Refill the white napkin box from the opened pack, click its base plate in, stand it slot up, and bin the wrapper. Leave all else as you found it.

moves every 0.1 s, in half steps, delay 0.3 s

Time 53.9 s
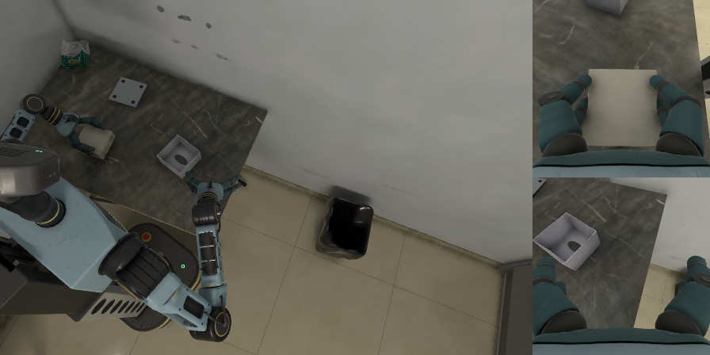C569 R475787357503564577600499497112t519413618i519587618m481589617r481413618e480765240 L362800400568571482474500404074t519544631i519454631m481447631r481556631e302764337

L651490478500522497500t500504500i500497499m500508500r500489500e556526589
L654496477501522498500i500497500m500510500r500486500e572528589
L654498477501522498500i500495500m500510500r500486500e587526586
L653498476501522498500m500511500r500486500e604526578
L654498477501522498500m500513500r500486500
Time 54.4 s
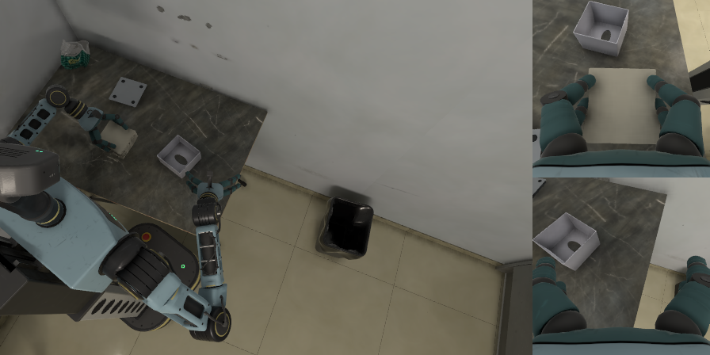C569 R476787357503564577600499497112t519413618i519587618m481589617r481413618e480765240 L389789396565571472461499408066t519541631i519459631m481448631r481555631e307767353

L654498477501520498500m500513501r500486500
L651498478501520498500m500514501r500486501
L629500480501518498500m500514501r500486501
L599502484501514498500m500515501r500486501
L559502489501508498500m500515501r500486501
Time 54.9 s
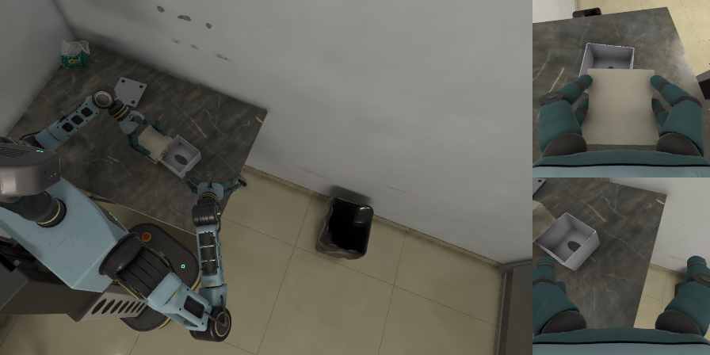C569 R476787357503564577600499497112t519413618i519587618m481589617r481413618e480765240 L422789391559571462446499416075t519546631i519454631m481449630r481549630e330772370

R497498497 Lm500516501r500486501
Lr500485501
Lm500516500r500485500
Lm500516500r500485500
Lr500485500
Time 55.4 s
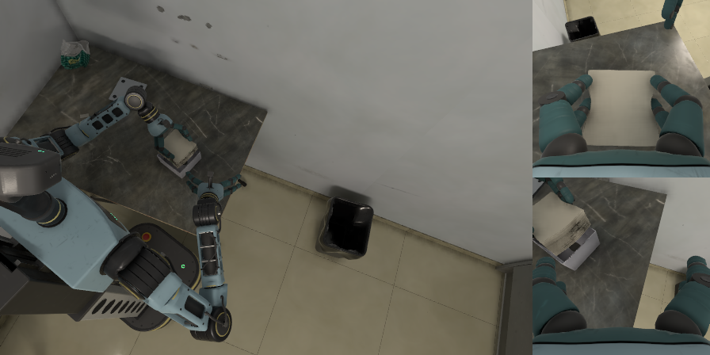C569 R476787357503564577600500497112t519413618i519587618m481589617r481413618e480765239 L442789388555571456438499421075t519546631i519454631m481451631r481548631e348772376

Lm500516500
Lm500516500r500485500
L496498499m500516500
Lm500516500r500484500
Lm500516500
Lm500516500
hold
Lm500516500r500484500
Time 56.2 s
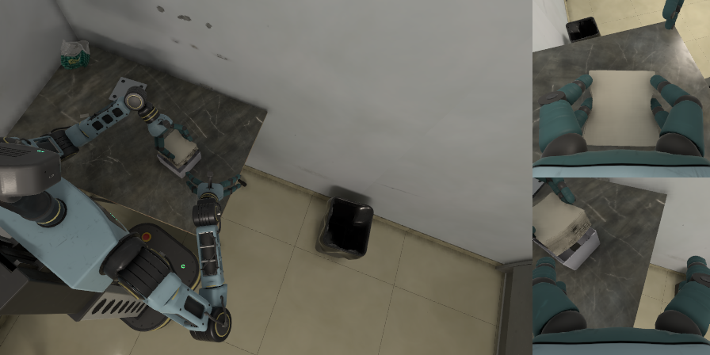C569 R476787357503564577600500497112t519413618i519587618m481589617r481413618e480765239 L442789388556571456438500421075t519546631i519454631m481453631r481547631e348772376

L498504496
L498512490
L499526489
L499538492
L498542496r500484499
L497536497
L498526499
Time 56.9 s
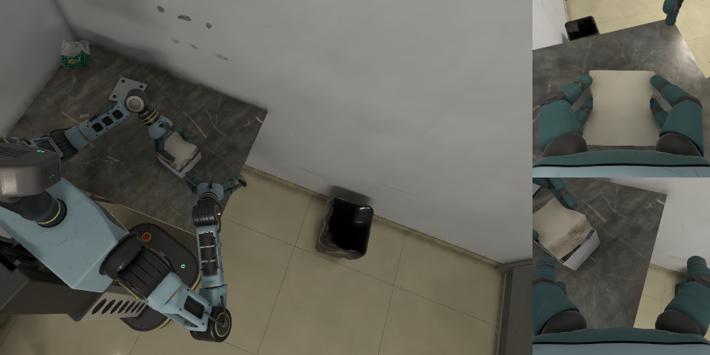C569 R476787357503564577600500497112t519413618i519587618m481589617r481413618e480765239 L442792387556571456438500421075t519546631i519454631m481454631r481546631e347773375

hold
hold
L498500499m500516499
Lr500485500
hold
